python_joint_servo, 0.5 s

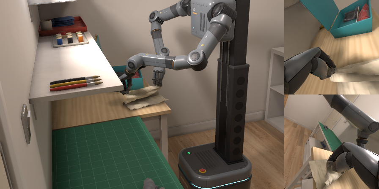R joints 50 62 -105 115 -48 -23 109, 383 -14 879, 18 26 -95, 54 78 31, 0, tips 15 47 121, 24 54 125, 6 54 123, -13 50 121. L joints 38 24 -47 81 49 -57 -9, 604 17 874, -4 4 -100, -57 82 6, 0, tips 16 -43 122, 24 -55 125, 6 -54 123, -13 -49 121. Torso joints 757. Base. Camera 957 1779 1581, -23 -90 -38, -96 27 -6
right.servo_j([0.868, 1.073, -1.826, 2.003, -0.836, -0.394, 1.910])
right.gripper.move(0.000)
right.move_thumb(0.015, 0.047, 0.121)
right.move_index(0.024, 0.054, 0.125)
right.move_middle(0.006, 0.054, 0.123)
right.move_ring(-0.013, 0.050, 0.121)
left.servo_j([0.655, 0.423, -0.825, 1.420, 0.859, -0.993, -0.162])
left.gripper.move(0.000)
left.move_thumb(0.016, -0.043, 0.122)
left.move_index(0.024, -0.055, 0.125)
left.move_middle(0.006, -0.054, 0.123)
left.move_ring(-0.013, -0.049, 0.121)
torso.move(0.757)
base.move(0.000, 0.000, 0.000)

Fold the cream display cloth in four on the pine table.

right.servo_j([1.230, 1.058, -2.108, 2.130, -0.378, -0.442, 1.694])
right.move_thumb(0.019, 0.063, 0.113)
right.move_index(0.023, 0.040, 0.118)
right.move_middle(0.006, 0.049, 0.121)
right.move_ring(-0.013, 0.049, 0.121)
left.servo_j([0.672, 0.414, -0.821, 1.441, 0.881, -0.998, -0.184])
left.move_thumb(0.020, -0.063, 0.113)
left.move_index(0.023, -0.039, 0.118)
left.move_middle(0.006, -0.048, 0.121)
torso.move(0.756)
